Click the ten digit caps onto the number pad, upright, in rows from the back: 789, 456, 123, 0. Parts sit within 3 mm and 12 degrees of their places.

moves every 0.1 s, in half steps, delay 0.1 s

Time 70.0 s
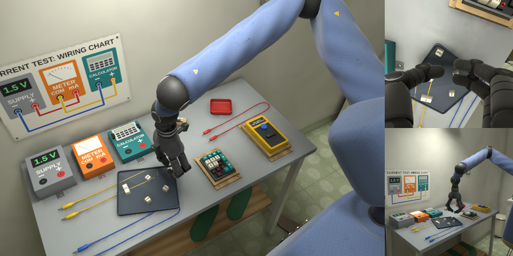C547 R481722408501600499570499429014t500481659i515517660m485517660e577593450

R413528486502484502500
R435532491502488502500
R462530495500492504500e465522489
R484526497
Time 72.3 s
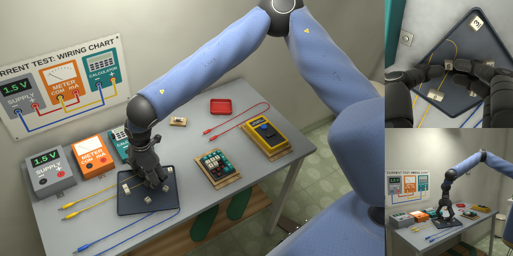C547 R464735406500600500579501438013t500481659i515517660m485517660e558601443

Rt500505500i500495500m500495500
Rt500500499i500499500m500495500
Rt500499499i500500499m500495500
Rm500495500
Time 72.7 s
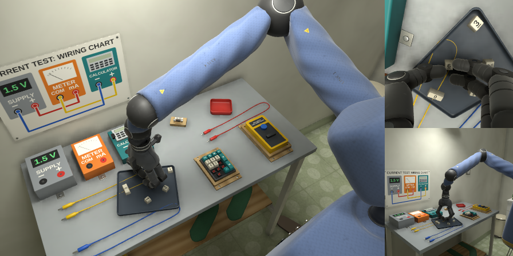C547 R464734406500600500579501438006t500484659i515515661m485511660e558601443

R500498498t500502499i500498499m500500499
Rt500504499i500497499m500501499
Rm500501499
hold
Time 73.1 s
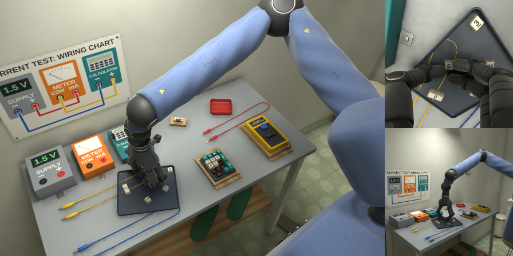C547 R464734406500600500579501438005t500484659i515515660m485509659e558601443

hold
hold
R504486498500498500500
R512472499500496500500
R533458506500486500500
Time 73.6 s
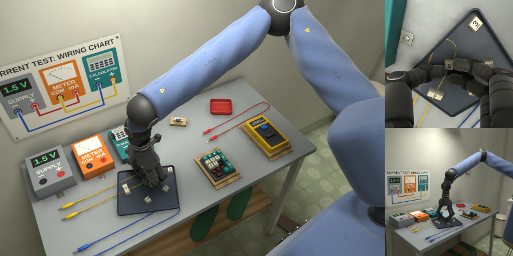C547 R464733406500600500579500439005t500485659i515515661m485509659e558601443

R557452512500472500500
R583458516500458500500e575450516
R600466519500446498500e588448520
R608476520500440498500e592454521
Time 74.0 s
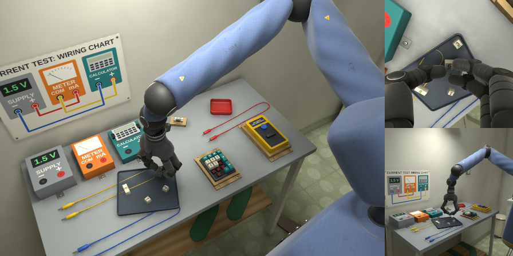C547 R478725409499600501591501459005t500485659i515515661m485509659e569592445

R612482522500438498500e596460523
R612490522500438498500e596466523
R612496522500438498500e594472521
R610500522500440498500e594476519
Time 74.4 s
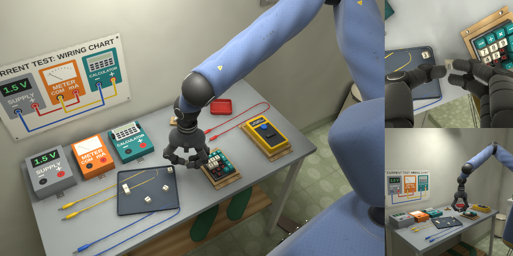C547 R501722414499600501600501502005t500485659i515515661m485509659e590583449

R610504520500444498500e592482519
R594504517500454498500e579490516
R577508514500464498500e563496515
R551510508500478498500e539502511
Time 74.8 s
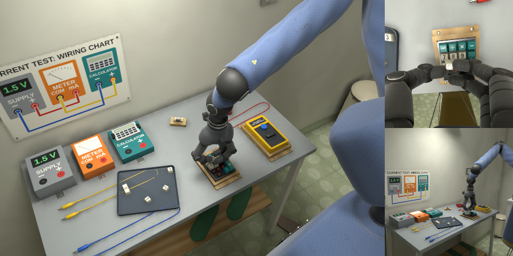C547 R522723418499600500592501539005t500485659i515515661m485509659e609578453

R530508504500488498500e521504508
R512504501e508508505
hold
hold
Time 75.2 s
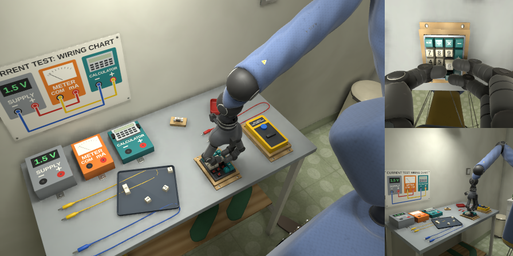C547 R528724420500600500589500546005t500485659i515515661m485509659e615578455

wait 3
R498498496
R496498496
hold
hold
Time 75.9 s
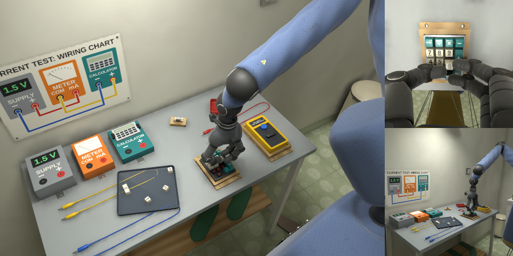C547 R528724419500600500589500546005t500485659i515515661m485509659e615579455

R500498498
hold
R500504498502498500500
R500510500502496500500
R500514500
R500512498
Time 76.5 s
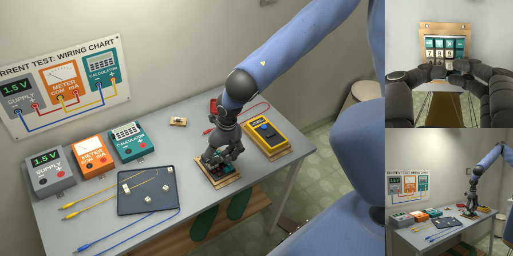C547 R528726420500600501588500547005t500485659i515515661m485509659e614579455

R500508498t500501499i500498499
Rt500499500i500499500
R498500498t500498500i500502500m500502500
Rt500497500i500503500m500503500
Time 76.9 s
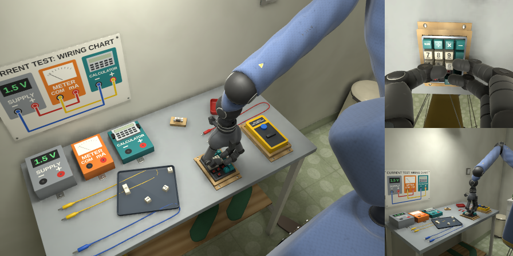C547 R528728420500600500588500548005t500484659i515515661m485509659e613580456

Rt500497500i500504500m500507500
Ri500502500m500506501
Rm500505501
Ri500499500
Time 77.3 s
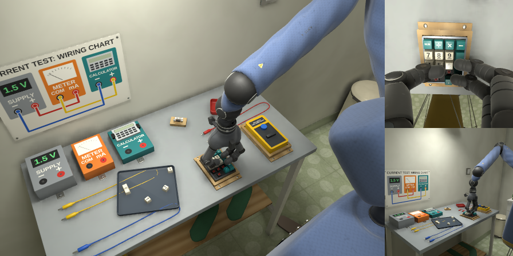C547 R528728420500600501588500548013t500481659i515518661m485515659e613581456

hold
hold
R504494502502500496500
R509490507503500492500
R513492513507500487500
